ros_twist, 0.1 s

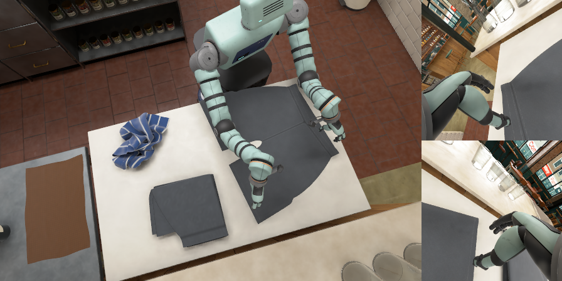R 696 -341 952, -2 0 -100, 80 -60 -1, 60, tips 13 3 104, 18 76 105, 4 76 105. L 642 65 952, -1 0 -100, -92 -40 1, 60, tips 13 -3 105, 17 -75 105, 3 -76 105. Base. Camera 675 -495 1943, -26 11 -96, 51 86 -4

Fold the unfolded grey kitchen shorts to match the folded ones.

right_twist: {linear: {x: 0.097, y: -0.005, z: -0.097}, angular: {x: 0.00, y: 0.00, z: 0.00}}
right_gripper: {position: 0.060}
right_thumb: {thumb_x: 0.000, thumb_y: 0.000, thumb_z: 0.000}
right_index: {index_x: 0.000, index_y: 0.000, index_z: 0.000}
right_middle: {middle_x: 0.000, middle_y: 0.000, middle_z: 0.000}
left_twist: {linear: {x: 0.075, y: 0.006, z: -0.099}, angular: {x: 0.00, y: 0.00, z: 0.00}}
left_gripper: {position: 0.060}
left_thumb: {thumb_x: 0.000, thumb_y: 0.000, thumb_z: 0.000}
left_index: {index_x: 0.000, index_y: 0.000, index_z: 0.000}
left_middle: {middle_x: 0.000, middle_y: 0.000, middle_z: 0.000}
cmd_vel: {linear: {x: 0.000, y: 0.000}, angular: {z: 0.00}}
